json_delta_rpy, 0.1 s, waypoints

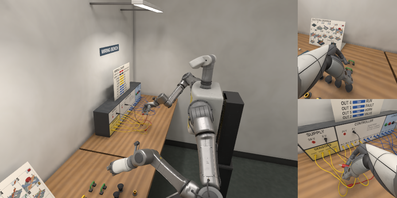R 538 -326 167, 32 50 -80, 77 -63 -9, 0, tips 18 40 122, 19 62 123, 7 48 68, -11 47 60. L 482 396 184, 34 -49 -80, -82 -57 0, 12, tips 17 -31 122, 18 -71 123, 7 -46 80, -11 -43 71. Base. Camera 115 1146 932, 23 -90 -37, -97 -26 2

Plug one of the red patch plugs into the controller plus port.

{"right": {"position": {"x": 23.2, "y": -47.3, "z": 16.2}, "rotation": {"roll": 0.4, "pitch": 1.1, "yaw": -14.5}, "thumb": {"thumb_x": 0.9, "thumb_y": 10.4, "thumb_z": -4.0}, "index": {"index_x": 1.9, "index_y": -10.0, "index_z": -5.0}, "middle": {"middle_x": 0.0, "middle_y": 0.1, "middle_z": 0.0}, "ring": {"ring_x": -0.2, "ring_y": -0.8, "ring_z": -0.2}}, "left": {"position": {"x": 0.3, "y": 0.2, "z": 0.0}, "rotation": {"roll": -0.2, "pitch": 0.0, "yaw": 0.4}, "thumb": {"thumb_x": 0.1, "thumb_y": 0.0, "thumb_z": 0.0}, "index": {"index_x": 0.1, "index_y": 0.5, "index_z": -0.1}, "middle": {"middle_x": 0.0, "middle_y": -0.2, "middle_z": 0.3}, "ring": {"ring_x": 0.0, "ring_y": 0.1, "ring_z": -0.6}}, "base": {"forward": 0.2, "left": 0.9, "turn_left": 0.0}}
